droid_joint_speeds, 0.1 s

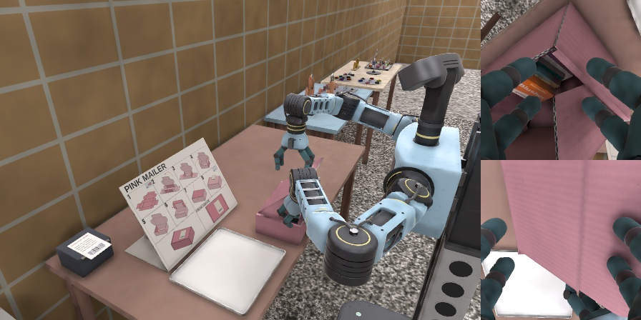R joints 104 5 -80 81 102 -103 -103, 425 55 232, 0 1 -100, -100 -2 0, 82, tips 19 -50 131, 19 49 131, -19 49 131, -19 -50 131. L joints 111 79 -110 140 -85 61 111, 370 164 116, 20 -40 -89, 63 75 -20, 38, tips 19 27 131, 19 -27 131, -19 -25 132, -19 27 131. Torso joints 602. Base. Camera 90 1034 789, 43 -78 -46, -88 -48 -2

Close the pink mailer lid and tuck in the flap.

[-0.04, 0.02, -0.02, 0.07, -0.02, 0.04, 0.03, 0.23, 0.000, 0.000, 0.000, 0.000, 0.000, 0.000, 0.000, 0.000, 0.000, 0.000, 0.000, 0.000, -0.06, 0.08, 0.12, -0.23, 0.42, 0.31, -1.73, 0.63, 0.000, 0.000, 0.000, 0.000, 0.000, 0.000, 0.000, 0.000, 0.000, 0.000, 0.000, 0.000, 0.000, 0.000, 0.000, 0.00]
